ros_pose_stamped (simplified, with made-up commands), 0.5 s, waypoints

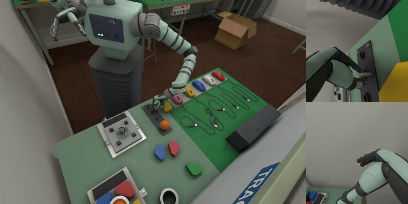R 380 3 460, 68 51 -53, 60 -80 0, 81, tips 13 -10 103, 18 89 104, 3 90 105. L 305 362 32, 48 -3 -88, 7 100 0, 9, tips 12 -25 105, 12 -55 106, 6 -37 62. Base. Camera 829 383 742, -63 -5 -78, -20 98 9
right_pose: {position: {x: 0.3795, y: 0.0034, z: 0.4603}, orientation: {x: -0.829, y: -0.276, z: -0.463, w: 0.151}}
right_gripper: {position: 0.0806}
right_thumb: {thumb_x: 0.0126, thumb_y: -0.0103, thumb_z: 0.1033}
right_index: {index_x: 0.0178, index_y: 0.0890, index_z: 0.1043}
right_middle: {middle_x: 0.0034, middle_y: 0.0896, middle_z: 0.1053}
left_pose: {position: {x: 0.3053, y: 0.3624, z: 0.0325}, orientation: {x: 0.035, y: 0.968, z: -0.009, w: 0.247}}
left_gripper: {position: 0.0085}
left_thumb: {thumb_x: 0.0125, thumb_y: -0.0246, thumb_z: 0.1049}
left_index: {index_x: 0.0125, index_y: -0.0548, index_z: 0.1055}
left_middle: {middle_x: 0.0057, middle_y: -0.0365, middle_z: 0.0618}
base: {forward: 0.0000, left: 0.0000, turn_left: 0.000}

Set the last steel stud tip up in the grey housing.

left_pose: {position: {x: 0.3056, y: 0.3621, z: 0.0291}, orientation: {x: 0.035, y: 0.968, z: -0.008, w: 0.247}}
left_gripper: {position: 0.0005}
left_thumb: {thumb_x: 0.0125, thumb_y: -0.0320, thumb_z: 0.1049}
left_index: {index_x: 0.0137, index_y: -0.0459, index_z: 0.1049}
left_middle: {middle_x: 0.0056, middle_y: -0.0366, middle_z: 0.0612}
base: {forward: 0.0001, left: 0.0000, turn_left: 0.000}
